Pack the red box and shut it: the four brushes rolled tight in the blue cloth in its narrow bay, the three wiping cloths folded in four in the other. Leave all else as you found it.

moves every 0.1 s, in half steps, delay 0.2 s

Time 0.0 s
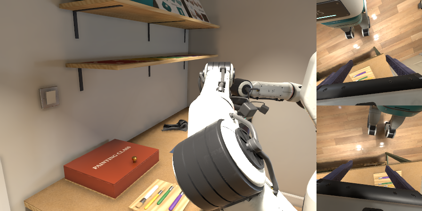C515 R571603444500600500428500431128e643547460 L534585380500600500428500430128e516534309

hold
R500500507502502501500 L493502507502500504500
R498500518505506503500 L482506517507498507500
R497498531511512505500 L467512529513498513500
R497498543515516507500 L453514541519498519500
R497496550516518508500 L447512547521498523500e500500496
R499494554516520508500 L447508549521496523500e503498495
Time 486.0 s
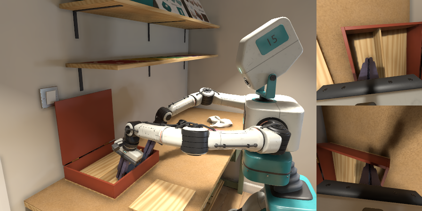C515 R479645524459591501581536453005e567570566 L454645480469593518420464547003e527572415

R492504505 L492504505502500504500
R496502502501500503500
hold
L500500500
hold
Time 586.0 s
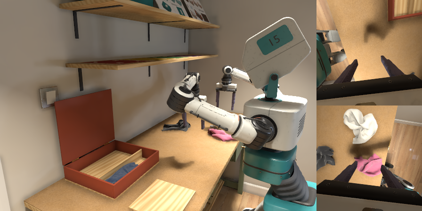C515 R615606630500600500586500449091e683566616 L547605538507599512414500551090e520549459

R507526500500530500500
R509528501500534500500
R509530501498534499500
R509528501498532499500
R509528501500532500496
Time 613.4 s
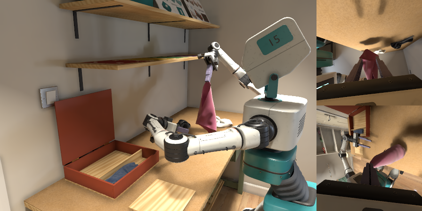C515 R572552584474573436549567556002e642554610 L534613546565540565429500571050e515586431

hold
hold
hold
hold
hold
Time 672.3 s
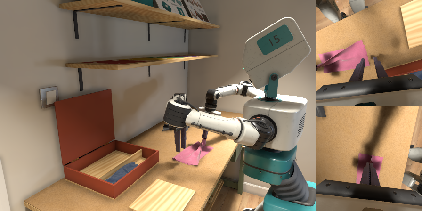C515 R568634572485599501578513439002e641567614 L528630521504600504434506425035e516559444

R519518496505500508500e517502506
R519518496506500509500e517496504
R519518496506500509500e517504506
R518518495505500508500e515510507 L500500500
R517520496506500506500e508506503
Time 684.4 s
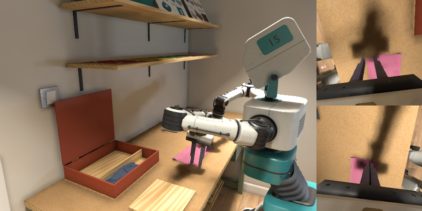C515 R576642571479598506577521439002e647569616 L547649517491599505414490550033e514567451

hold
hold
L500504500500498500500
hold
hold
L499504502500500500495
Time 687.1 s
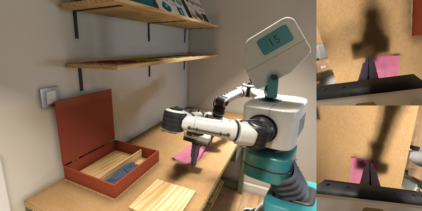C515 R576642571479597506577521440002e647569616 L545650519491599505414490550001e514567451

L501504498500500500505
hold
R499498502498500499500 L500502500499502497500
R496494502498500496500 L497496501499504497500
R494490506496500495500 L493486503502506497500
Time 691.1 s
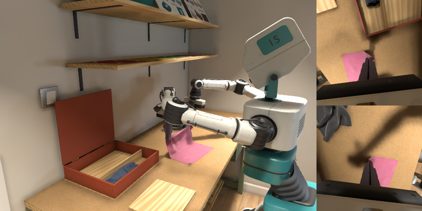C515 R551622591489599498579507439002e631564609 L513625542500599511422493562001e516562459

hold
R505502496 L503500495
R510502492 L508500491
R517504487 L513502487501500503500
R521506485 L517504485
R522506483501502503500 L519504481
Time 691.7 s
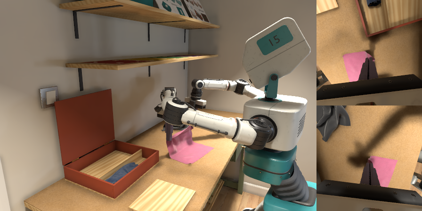C515 R552623590489599498579507439002e632564609 L514625540500599512422493562001e515562458

R522506483 L519504481502500501500
R524506484e519494507 L519504481
R524506484502500501500 L519504481501502503500
R524506484 L516506482
R522508483 L518508483
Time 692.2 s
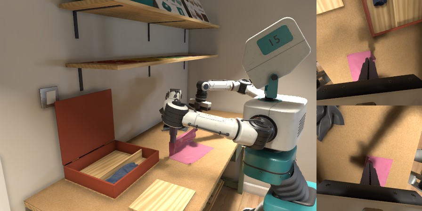C515 R559624585487599499578509438002e637564611 L519626536498599513422490562001e515562452

R521510485502500501500 L518512483501500503500
R520514487503500502500 L517514485502500504500
R520516487503500502500 L516514486502500504500
R519516486502500504500 L514516485502500504500
R517516487502500504500 L515516484502500504500
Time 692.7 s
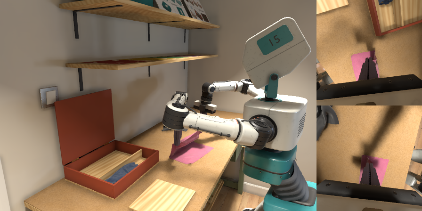C515 R564627580485599501578512438002e641564613 L524629532495599515423487562001e515563448

R520518487503500502500 L517516485502500504500e501498484
R520518487505500503500 L516516486502500504500
R520516487504500505500 L516514486502500504500
R519516488502500504500 L516514486502500504500
R517518487503500502500 L516516486502500504500
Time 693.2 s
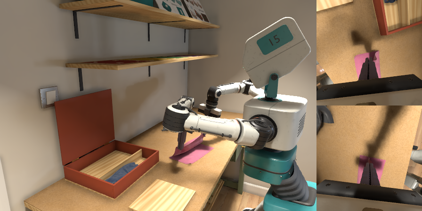C515 R569631576481598504577518439002e645565615 L529633528492598518423482562001e515563444

R515520488505500503500 L513518487502500504500
R514522490504500505500 L510520488504498505500
R515522491502500504500 L509522489503498507500
R515524491504500505500 L511522490503500507500
R513524491e503504502 L511520490504500505500
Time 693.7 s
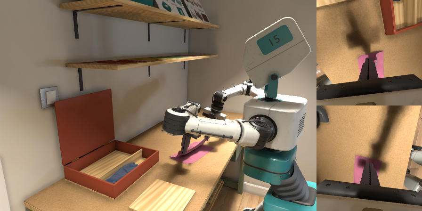C515 R573637573476597507576523439002e647567616 L532637525487597521424477561001e514565440

R513524491505500503500e498500499 L512520489502500504500
R513524491505502503500 L509522489502500504500
R513522491504500505500 L509522489504500505500
R509518494502500504500 L508516491504500505500
R508514495503500502500 L506512494
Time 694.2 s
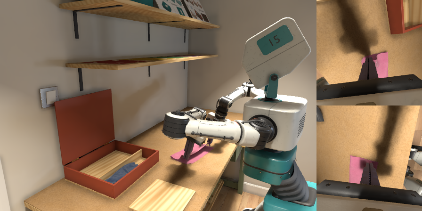C515 R577643570472595511575528440002e648569616 L536643522483595525425471560001e514568439

L502506497499500502500
hold
L500500500
hold
hold
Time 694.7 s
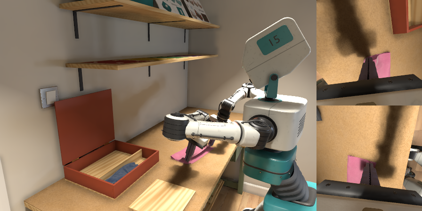C515 R578645569470595512574531441002e648570616 L537645521482595526426469560001e514569438

L500500500
R502502501 L503500499
L504502498
R503504499 L507502497e501494503
L508504498e500494504
R501502498 L508502498
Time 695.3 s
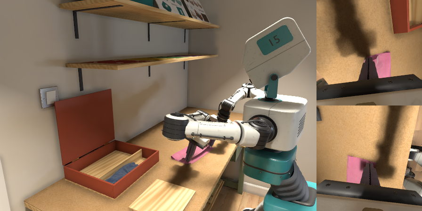C515 R578646569471595512574531441002e648570616 L538646521481595526426469560001e514569439

R501502498 L506502499
L504502500
L503502499
hold
hold
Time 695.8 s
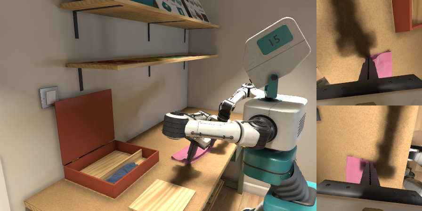C515 R579646569471595512574531441002e647571616 L539646521481595526426469560001e514569440

hold
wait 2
R500500500500502500516 L500500500502500501516
hold
L500500500
hold
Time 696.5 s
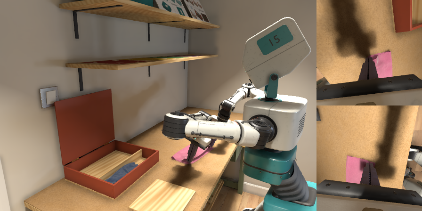C515 R579646569471595512574531440002e647571616 L539646520481595526426469560001e514569440

hold
hold
hold
hold
hold
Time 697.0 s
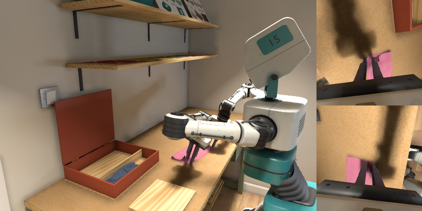C515 R579646569471595513574531440018e647571616 L539646520481595526426469559017e514569439

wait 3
R501496498 L503492499497500498503
R504488498498498499504 L505480496496500495506
R507480497496498495500 L509468494495500492500
R508476495496500495506 L510464492494498491507
R506476494496500495500 L503474495495486490500
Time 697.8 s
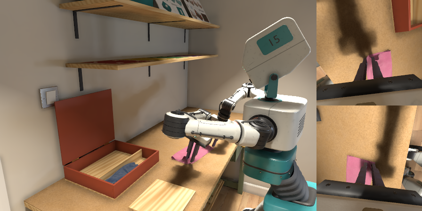C515 R579644569472595512575530440018e648570616 L540643520483596524425472560017e514568439

R508476495494500494510 L496486500496474491500
R507478504495500497500 L490494501497468493500
R507480511497498498504 L489494502499466494500
R506480516497498498500 L489494502500466493500e502492508
R504480517495500497504 L489494502500468493503e501490506
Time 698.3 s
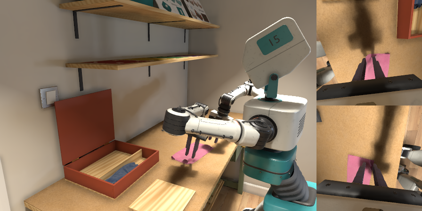C515 R581638569475597507576524439032e650567616 L540638519487598518413480545024e515565440

R505482518 L489494502500468493500
R505482518497500498504 L490494501497466493500
R505482518497500498500 L490494501497466493500
R505482518497500498504 L489494502500468493504
R507482519497500498500 L489494502500468493500
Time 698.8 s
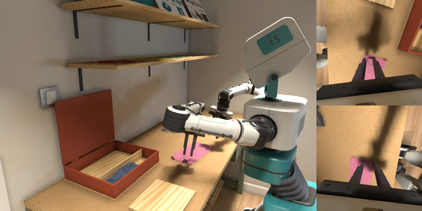C515 R583633573477597504577520439040e656566617 L537636520489599513402487515027e515563442

R505482518496498500504 L490494501500468493500
R505482518496498500500 L490494501499468494500
R505480518495500497504 L488494500497468493500
R505480518 L489492502498466492500e502490504
R505482518497500498504 L489494502500466493503
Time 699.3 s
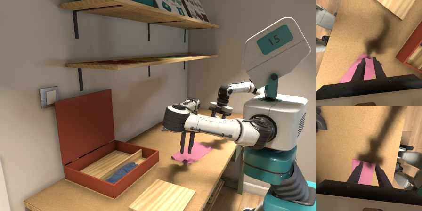C515 R584628578479598499577517439052e662566618 L534635520492599509401493484028e515563443

R505482518497500498500 L489494502499468494500
R505482518497500498504 L490494501497468493500
R505482518497500498500 L490494501498468492500
R505482518497498498504 L489494502500468493504
R505482518495498497500 L489494502500468493500
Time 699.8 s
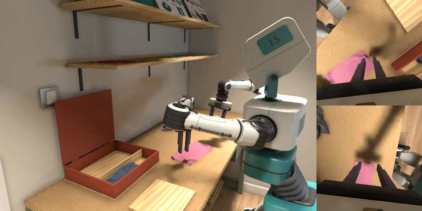C515 R586623583481598496578513438060e666566618 L531633521496600506411499454031e515562444

R505480518497500498504e513492499 L490494501499466494500
R505480518497500498500e513490499 L490492501499466494500
R506482516497500498500 L490492501499468494500
R505486515497500498500 L490496501499474494500
R504490509 L494498501499482494500
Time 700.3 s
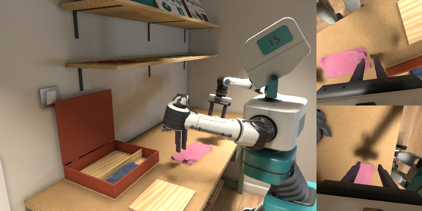C515 R588617588483598492579509439068e669564618 L528631521501600505430504429032e515562444

hold
R501498503500500500503 L500500500500498500500
L500500500
R500500500
hold
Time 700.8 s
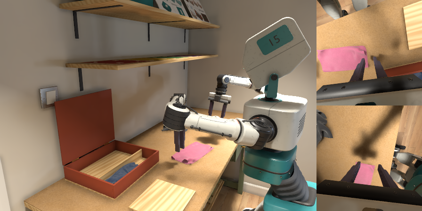C515 R588615590484598490579507439068e670564618 L527631521504600504439505421032e515562444

hold
hold
R500500512 L501504503
R499498528498498499505 L502508504
R498494544496496500500 L503514507501500498500
R497492553496494500503 L504518509
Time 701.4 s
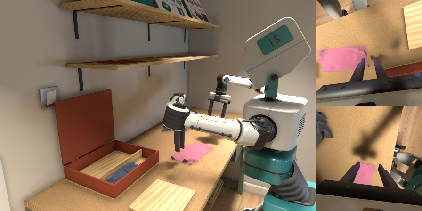C515 R588615590484598491579507439071e670564618 L527631521504600504438505421032e515562444

R498494556496494500500 L504520509e499502509
R497494557496494500503 L504520509503500499503e500500507
R499494558498494499500 L504518509
R499492558498494499503 L504518509
R499492558498494499500 L504518509
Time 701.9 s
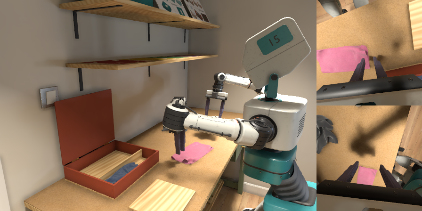C515 R588614604485598485582504443082e671566618 L528635524504600505438507422032e515563446

R497492557496494500504 L504518509
R497494557496494500500 L504520509503500499500
R498494556498494499500 L504520509
R499494547500496500500e482490498 L503514507
R499496532500498500500 L501510506
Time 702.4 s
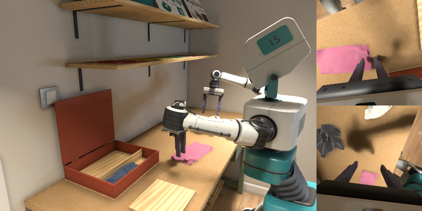C515 R587612620487597480585501448089e667567618 L529640526505600506438508422035e514565448

R499498516
R500500504500500500500
hold
R500500500
L502502501
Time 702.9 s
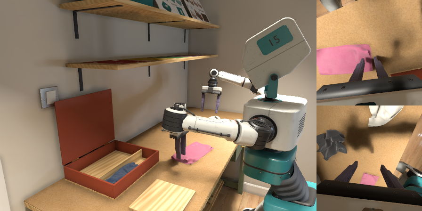C515 R587611627488597479586500450089e664566618 L529643527505600507438508422035e514566449

L502510501501500498500
L502520501
L500524500
L500522500
L500512500
hold
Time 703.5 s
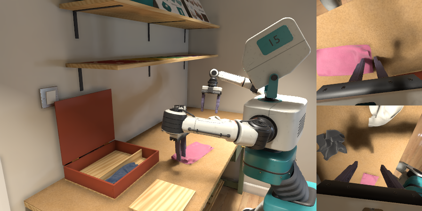C515 R587611627488597479586500450089e664566618 L530647528506600507439509422035e513568449

hold
L500500500
L500502500
L500504500
L500504500
L500504500
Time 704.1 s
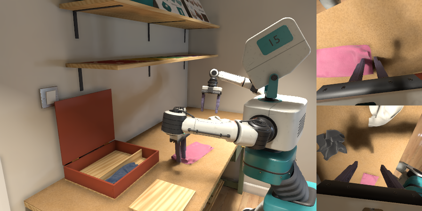C515 R587611627488597479586500450089e664566618 L530648528506600507438509422035e513569449

hold
L500502500
L500504500
L500504500
hold
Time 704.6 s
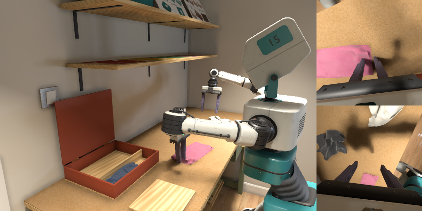C515 R587611627488597479586500450089e664566618 L530649528506600507438509422035e513569450

hold
L502502501500500500496
L502504504
L502504504500500500496
L504504505
L505504508
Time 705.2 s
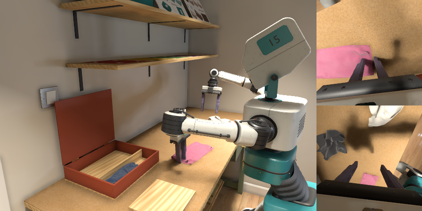C515 R587611627488597479586500450089e664566618 L530650528505600507439509422036e513570450

L506504506500500500496
L505504508
L504504505501500498496
L506504506
L506504506501500498496
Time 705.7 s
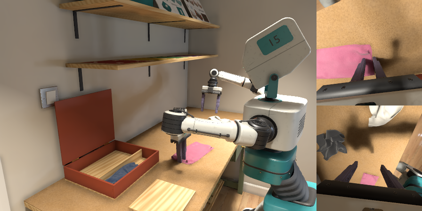C515 R587611627488597479586500450089e664566618 L530650529505600507439508421025e513570452

L507504507
L506504506501502498496
L506506506
L506506506501500498496
hold
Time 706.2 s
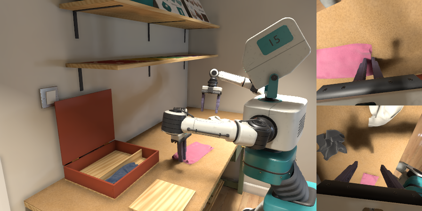C515 R587611627488597479586500450089e664566618 L531650530505600507438508422019e513570453

L502504504500500500496
hold
L502506501500500500496
hold
L501506498501500498497
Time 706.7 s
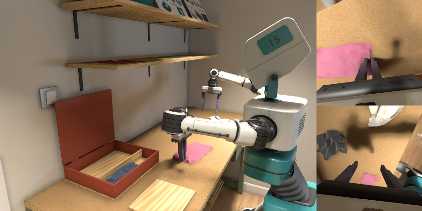C515 R587611627488597479586500450089e664566618 L532650531505600507438509422012e513570454

hold
L501506498498500499497
L501506498498500499497
L500506500500500500497
hold
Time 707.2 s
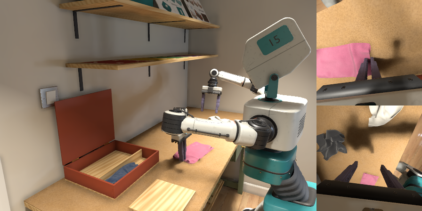C515 R587611627487597479586500450089e664566618 L532650531506600507439509422011e513570453

L501506498500502500497
hold
L502508501498500499497
hold
hold
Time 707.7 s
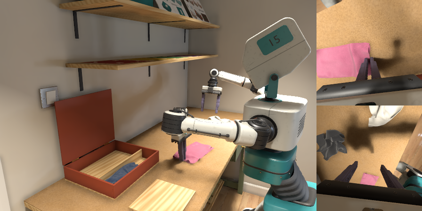C515 R587611627488597479586500450089e664566618 L532650531506600508438510422010e513570453

L501508498
L500502500
hold
L503504499
hold
L501504498500500500497
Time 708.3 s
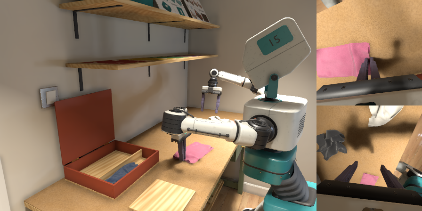C515 R587611627488597479586500450089e664566618 L532649531506600508438510422008e513570453

hold
hold
hold
hold
hold
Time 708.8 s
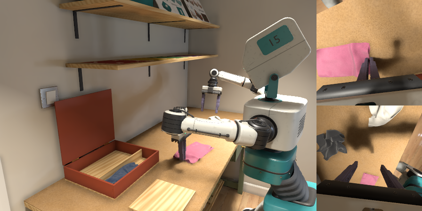C515 R587611627487597479586500450089e664566618 L532649531506600508438510422006e513570453

hold
hold
L500500500500500500500
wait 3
L500500500500500500500
hold
L498502499500500500497
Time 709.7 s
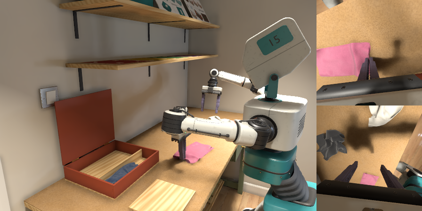C515 R587611627488597479586500450089e664566618 L532648531506599509438510422005e513569453

hold
hold
L500500500500500500505
hold
L499504497500500500505
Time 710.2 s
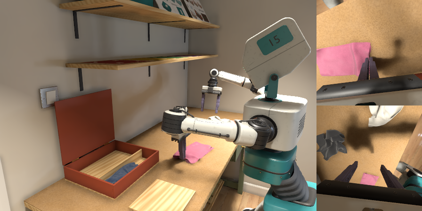C515 R587611627488597479586500450089e664566618 L532648532506599509438511422003e513569452

hold
L499504497497500501515
hold
hold
hold
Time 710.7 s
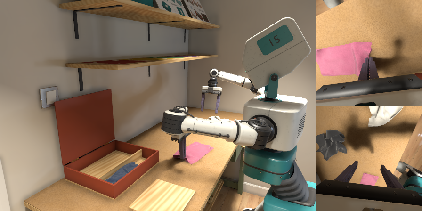C515 R587611627488597479586500450089e664566618 L532647532506599510438511422003e513569452

hold
hold
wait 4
L499504497497500501503
L500508496494500501508
L500502496494498501500
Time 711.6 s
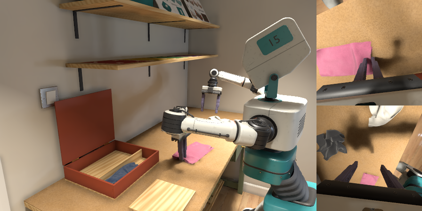C515 R587611627488597479586500450089e664566618 L532648531506599509438510422018e513569453

L501492498496498502505
L500488500496500502500
L500488500496500502503
L500490500496500502500
L500492500
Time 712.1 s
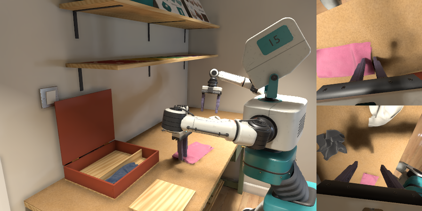C515 R587611627488597479586500450089e664566618 L532647531504600504438506421034e514568455

hold
hold
hold
L500506500
L500512500501500498500
L502516501
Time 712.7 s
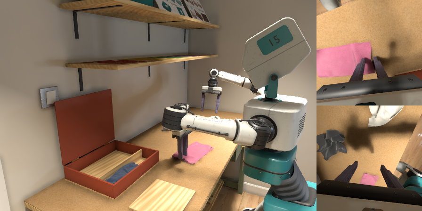C515 R587611627488597479586500450089e664566618 L532646531503600503438504421034e514567456

L500514500503500499500
L500508500
hold
hold
hold
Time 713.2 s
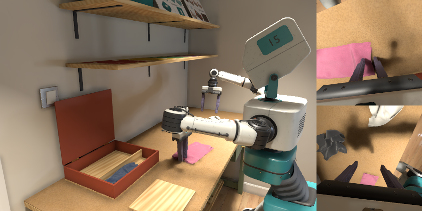C515 R587611627488597479586500450089e664566618 L532649531504600504438506421034e514569455

L500502500
L502506501
L502508501
L500508500
L500506500
L500506500
L500508500
